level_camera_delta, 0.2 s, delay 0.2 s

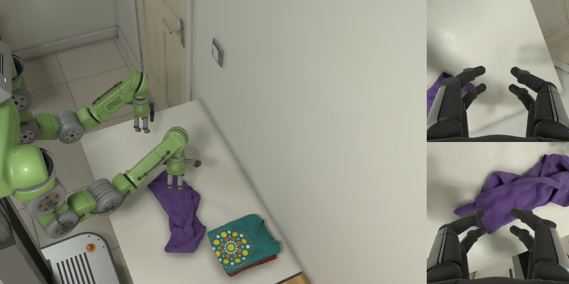R -71 1526 979, 0 100 0, -8 0 -100, 44, tips 18 -30 146, 18 30 146, -18 30 146, -18 -30 146. L -212 1508 1238, 4 100 2, 19 -3 98, 44, tips 18 30 146, 18 -30 147, -18 -30 147, -18 30 147. Base. Camera 1658, 4 79 61, 100 -5 0

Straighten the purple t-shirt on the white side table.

R499524544500486500499t500499500i500500500m500500500r500500500 L516510501498469504501t500500501i500500500m500500500r500500500 B500500500
